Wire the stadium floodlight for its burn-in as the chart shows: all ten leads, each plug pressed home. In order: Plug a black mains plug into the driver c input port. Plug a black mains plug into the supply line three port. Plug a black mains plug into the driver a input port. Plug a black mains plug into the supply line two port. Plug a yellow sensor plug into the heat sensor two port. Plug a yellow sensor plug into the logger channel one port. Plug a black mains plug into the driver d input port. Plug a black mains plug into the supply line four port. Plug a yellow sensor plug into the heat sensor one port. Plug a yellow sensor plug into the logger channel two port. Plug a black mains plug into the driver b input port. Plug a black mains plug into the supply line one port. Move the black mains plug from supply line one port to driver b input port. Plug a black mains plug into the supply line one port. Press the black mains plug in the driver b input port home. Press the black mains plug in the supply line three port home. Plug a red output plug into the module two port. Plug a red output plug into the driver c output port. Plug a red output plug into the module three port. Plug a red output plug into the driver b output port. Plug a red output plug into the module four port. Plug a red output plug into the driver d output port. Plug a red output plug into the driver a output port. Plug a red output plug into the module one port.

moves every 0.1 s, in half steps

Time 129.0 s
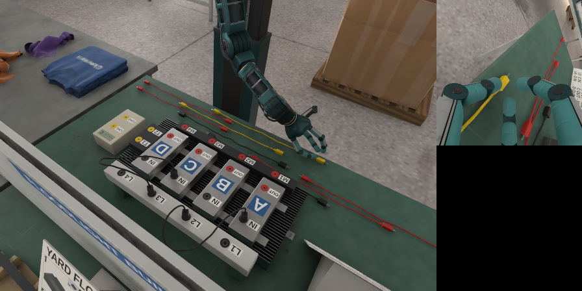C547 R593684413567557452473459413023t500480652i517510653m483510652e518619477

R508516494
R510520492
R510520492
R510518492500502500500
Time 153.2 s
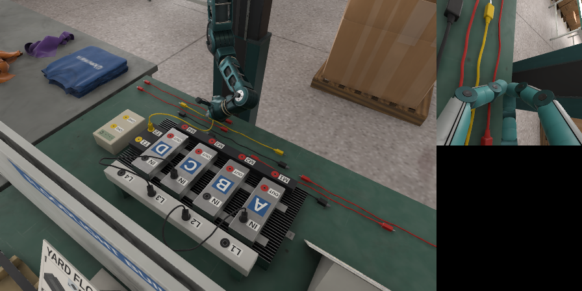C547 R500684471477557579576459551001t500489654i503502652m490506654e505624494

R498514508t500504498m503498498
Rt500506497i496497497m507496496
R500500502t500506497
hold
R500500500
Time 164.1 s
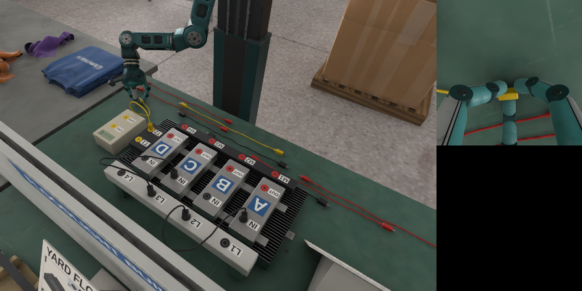C547 R418691491500600500492500600016t500487650i515508652m483510653e482622505

Rt500497500i502501500m498501500
Rt500493501i505503500m495503500
Rt500491501i506504500m493504499
Rt500492501i505503500
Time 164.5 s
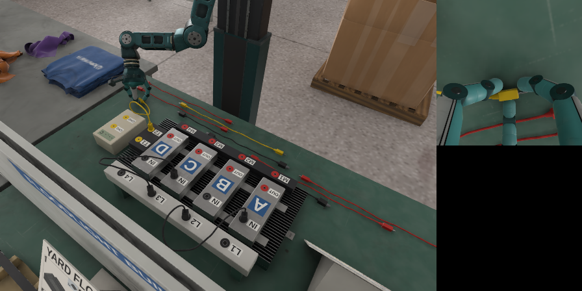C547 R418691491500600500492500600029t500479651i520511652m479512653e482622505

Rt500495501m497502499
R500498500m501500500
R500484500i500500501
R500468500
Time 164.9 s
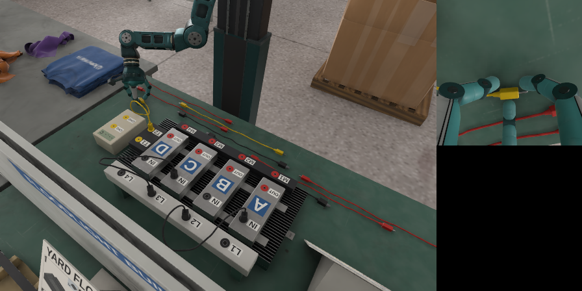C547 R418689491500600500492500600033t500476652i522512652m478513652e482622505

R500462498
R500468498
R500482500
hold
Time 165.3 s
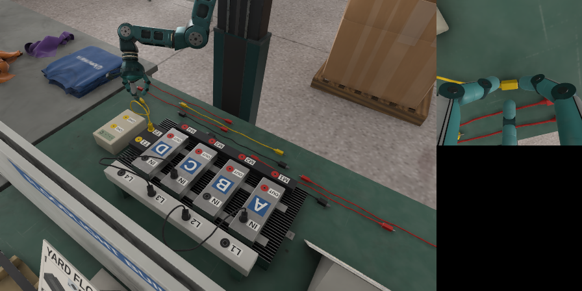C547 R418684491500600500492500600032t500476652i521512653m478512652e483622505

hold
R500500500
Rt500502500i497498500m502499500
R502492498512506504500t500501500i497498499m502499499
R506484494526514511500t500505499i493496497m507496498
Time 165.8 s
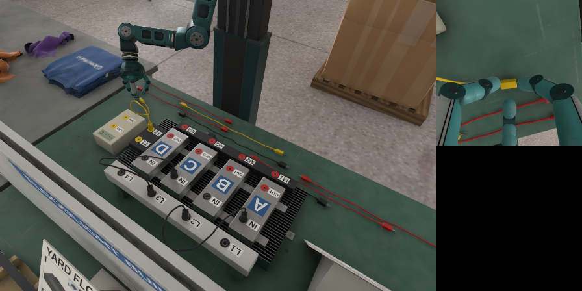C547 R418683491499600503493497600029t500477652i519511653m479512652e484623504

R508478490539520522500t500503500i498499500m503498500
R510474488545522528500t500503499i496497499m504498499
R515474487547522536500t500500501i501501501m499500501
R519478483542520542500t500502499i497498499m503499499
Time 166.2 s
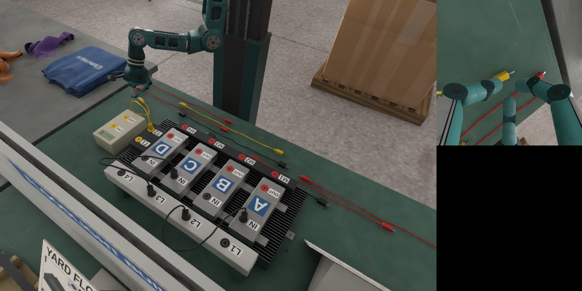C547 R421677490480590538515465592022t500480652i516509652m483510652e496624502

R525490483538518546500t500499501i502501501m499501501
R527500485532514547500
R524512489524512547500t500499501
R518522491518508545500
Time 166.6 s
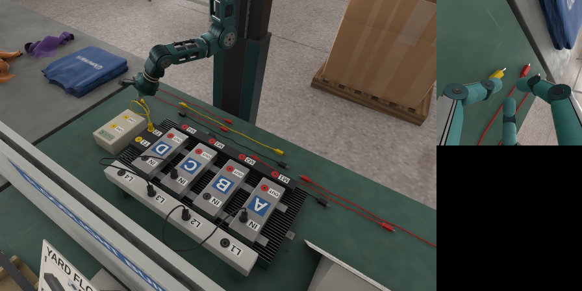C547 R425677487458570558538455581023t500480653i517510652m483510652e507624507

R510528496513506537500
R504530500507504528500
R498528504503502518500
R496526506504500510500
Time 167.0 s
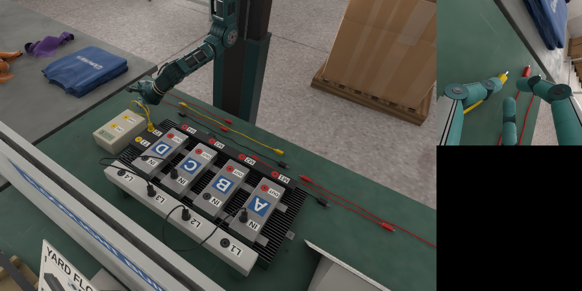C547 R425683487448559562547459578023t500480653i517510652m483510652e509624510

R496516506
R498506502
hold
hold
R494514508
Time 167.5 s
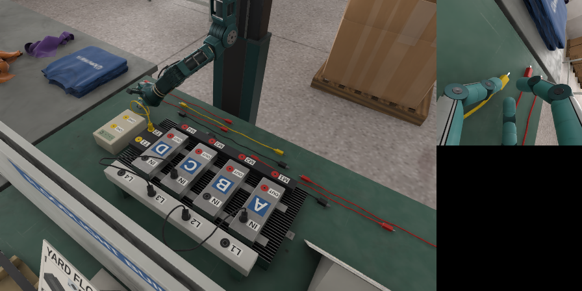C547 R425684488447558563548459578023t500480653i517510652m483510652e508624510

R487530514500498500500
R485536517
R487530514
R494518510
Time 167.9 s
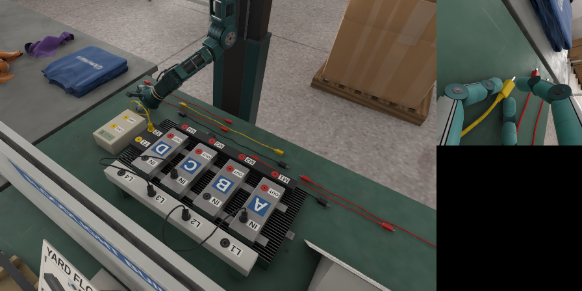C547 R422690491446557562547459578022t500482652i517510652m483510652e507624508

R500510504498500500500
R500510504t500503501i496497500m503499501
hold
R500510504t500504501i495497500
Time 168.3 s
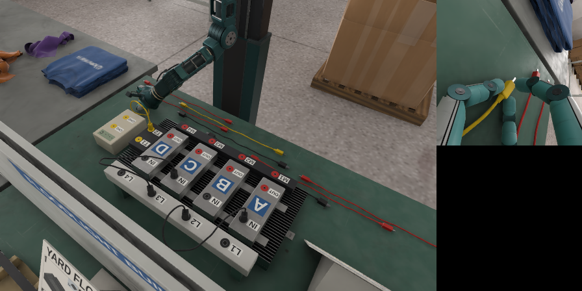C547 R422690491446557562547460579018t500483652i516509653m485509652e507624508

Rt500500501i495497500m499501501
Rt500499500i495497500
Ri495497500
Ri495497500
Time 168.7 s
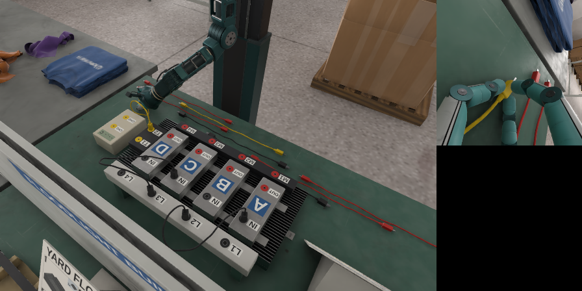C547 R422690491446557562547460579012t500485652i509505653m486508652e507624508

Ri495497500
Rt500501500i498499499m501500500
Rt500504498i495497496m505497498
Rt500507497i492495494m509495496
Rt500508496i492495494m510494495
R502504502
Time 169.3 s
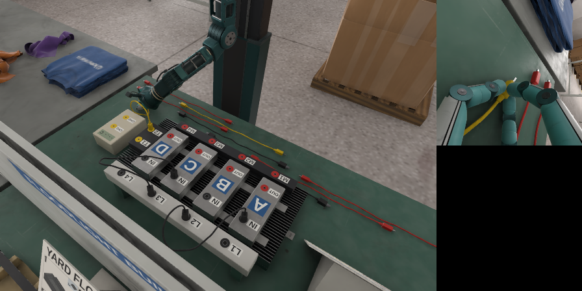C547 R422691491446557562547460578006t500486651i505503651m487507651e507624508

R504498500
R508488494i493496496
R512476488
R515468485t500505498i499500500m506496497
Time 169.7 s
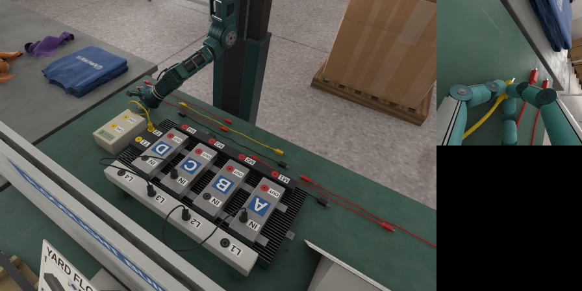C547 R423688490447558562547459578005t500486651i503502650m487507651e508624509

R515468485m506496497
R509476486m506496497
Rm506496497
R500498498
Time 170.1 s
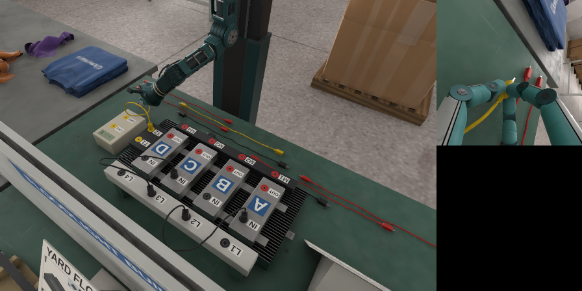C547 R425683487446558562547460579006t500486652i503502650m487508651e509624510

hold
Ri501500500m506495496
Rt500511494i494496496m512491492
Rt500518490i485491489m521487485
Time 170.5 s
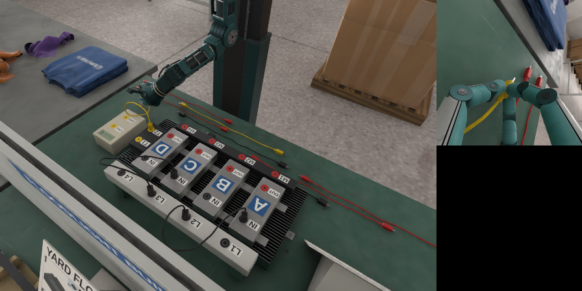C547 R425683487447558562547460578005t500486652i504502650m487507651e509624510

Rt500521488i482489486m524485482
Ri483490487m523485482
Ri484491488m523485482
Rm523484482
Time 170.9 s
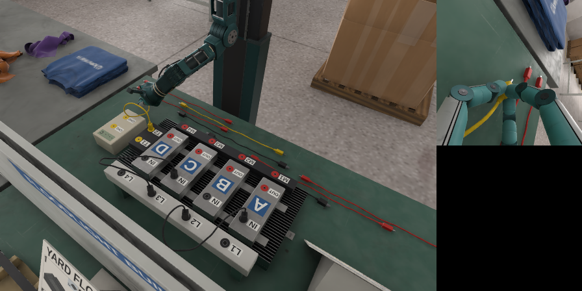C547 R425683487447558562547459578003t500487651i502501649m488507651e509624510

Ri485491489m523484483
Rm523484483
Ri486491489m523484482
R496486498496502496500m523484482
R492462496490506490500m523484483
R479442485481508479500t499520488i486492490m523484482
